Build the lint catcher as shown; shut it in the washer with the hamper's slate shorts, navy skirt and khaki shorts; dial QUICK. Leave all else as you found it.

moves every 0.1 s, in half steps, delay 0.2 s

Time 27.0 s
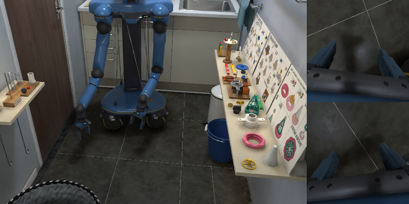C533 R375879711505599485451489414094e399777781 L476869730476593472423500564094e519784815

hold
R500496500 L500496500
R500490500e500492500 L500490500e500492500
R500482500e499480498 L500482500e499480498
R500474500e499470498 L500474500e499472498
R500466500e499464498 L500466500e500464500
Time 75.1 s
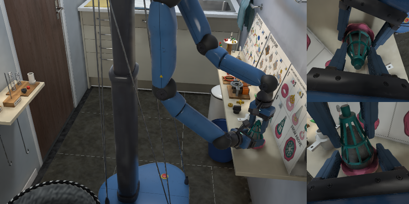C533 R620719513579533552555500416080e515648498 L620709513500600500440500580047e566631567

L503502498500602500500
L503502498500602500500
L503502498500602500500
L503502498500602500500
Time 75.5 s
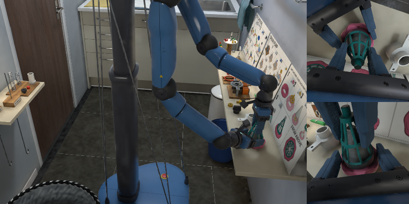C533 R620719513579533552555500416080e515648498 L620709513500600500514500599047e565631568

L505502497500600500500
L504502495500600500500
L502502496500602500500
L502502496500602500500
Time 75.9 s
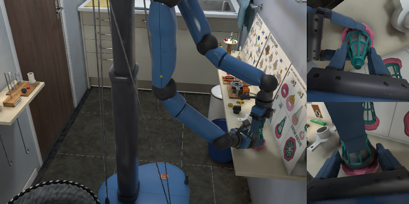C533 R620719513579533552555500416080e515648498 L620709513500600500579500561047e566631568

L501502497500602500500
L501502497500600500500
L501502497500600500500
L501502497500602500500
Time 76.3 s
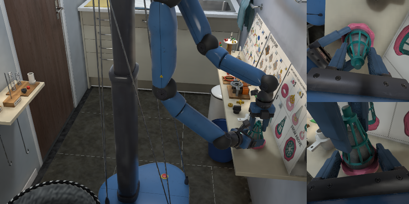C533 R620719513579533552555500416080e515648498 L621709513500600500599500488047e566631567

L501502497500602500500
L499502498500602500500
L499502498500602500500
L499502498500600500500
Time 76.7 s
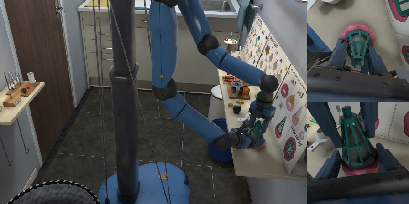C533 R620719513579533552555500416080e515648498 L621709513500600500562500422047e566631567

L499502498500600500500
L499502498501602502500
L497502499501596502518
L498502501501558502500
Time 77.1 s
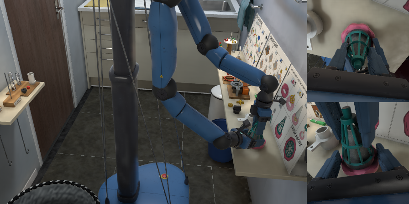C533 R620719513579533552555500416080e515648498 L621709513501600500490500401047e566631567

L498502501501518502500
hold
L500500500500500500500
hold
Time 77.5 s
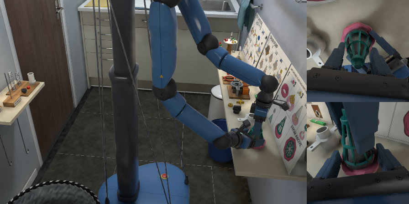C533 R620719513579533552555500416080e515648498 L621710513500600500455500411064e566631567

hold
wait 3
L503502498
hold
hold
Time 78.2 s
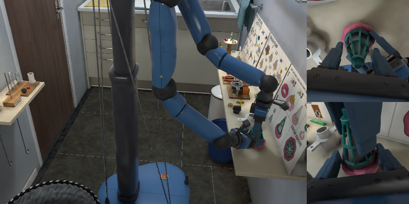C533 R620719513579533552555500416080e515648498 L621710513500600500455500411065e566631567

hold
L501500502500458500500
L501500502500416500500
L502500499500404500500
L502500499500404500500
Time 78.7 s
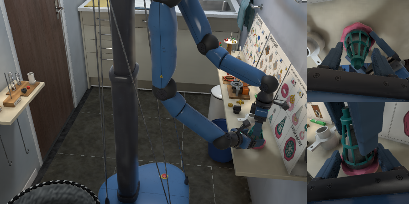C533 R620719513579533552555500416080e515648498 L621710513500600500459500409065e566631567

L502500499500404500500
L502500499500404500500
L502500499500402500500
L500500500500402500500
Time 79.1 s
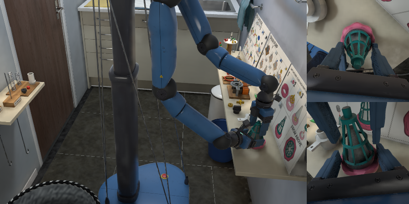C533 R620719513579533552555500416080e515648498 L621710513500600500540500408065e566631567

L500500500500404500500
L502500499500404500500
L503500501500402500500
L503500501500402500500
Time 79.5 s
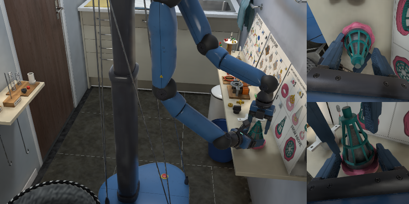C533 R620719513579533552555500416080e515648498 L621709513501600500587500452065e566631567

L500500500498402501500
L502500499498404501500
L502500499500404500500
L502500499500402500500
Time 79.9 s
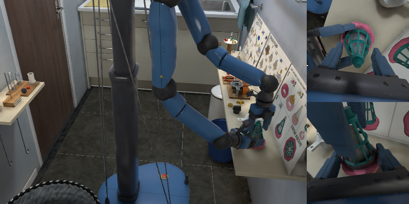C533 R620719513579533552555500416080e515648498 L621709513500600500594500533065e566631567

L500500500500402500500
L502500499500404500500
L502500499500404500500
L502500499500404500500
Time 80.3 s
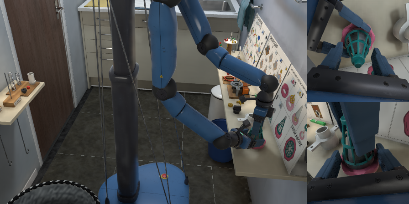C533 R620719513579533552555500416080e515648498 L621709513500600500546500589065e566631567

L501500502500402500500
L503500501500402500500
L502500499500404500500
L502500499500404500500
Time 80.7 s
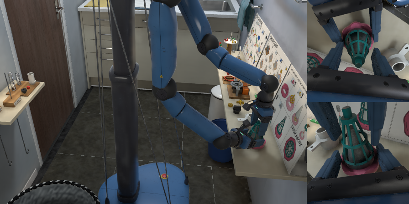C533 R620719513579533552555500416080e515648498 L621709513500600501474500596065e566631567

L500500500499402498500
L502500499499402498500
L502500499500402500500
L502500499498404501500
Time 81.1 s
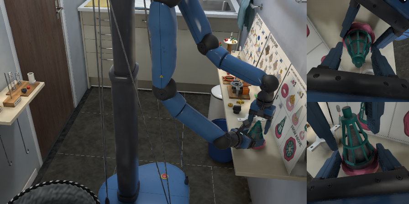C533 R620719513579533552555500416080e515648498 L621709513500600500415500553065e566631567

L500500500500404500500
L502500499500410500500
L502500499500444500500
L503502501500480500500
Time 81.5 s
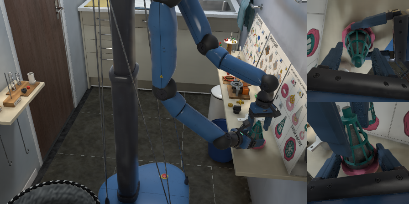C533 R620719513579533552555500416080e515648498 L621709513500600500402500481065e566631567

hold
L502500499500500500460
L500500500500502500460
L500500500500502500460
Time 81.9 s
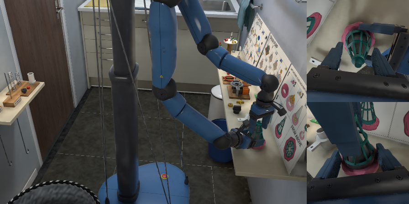C533 R620719513579533552555500416080e515648498 L621709513500600500410500457065e566631567

hold
hold
L502500499500500500460
L502502499500500500490
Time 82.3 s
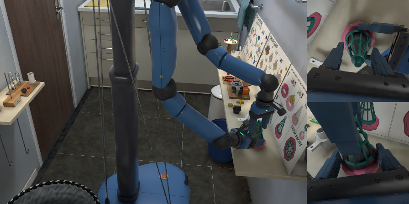C533 R620719513579533552555500416080e515648498 L621709513500600500410500457062e566631567

L502500499500500500490
L502500499500500500490
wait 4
L502502499500544500500
L502502499500588500500
R496514500 L502502499500602500500
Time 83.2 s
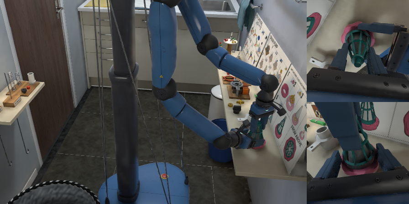C533 R620719513579533552555500416080e515648498 L621709513500600500410500457043e566631567

L502502499500604500500
L502502499500604500500
R498516501 L502502499501604502500
L502504499501604502500
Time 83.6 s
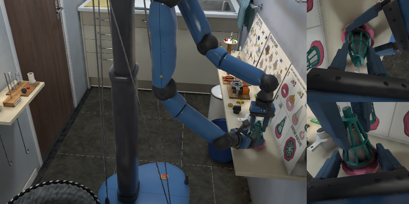C533 R620719513579532552555500416080e515648498 L621709513500600500404500529043e566631567

R496518500 L502504499500604500500
L502504499500604500500
L502504499501604502500
L502504499501604502500
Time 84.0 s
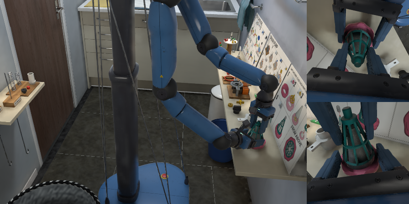C533 R620719513579532552555500416080e515648498 L621709513501600500454500589043e566631567

R497520499 L502504499501604502500
L502504499500604500500
L503506498500604500500
R497520502 L503506498501604502500
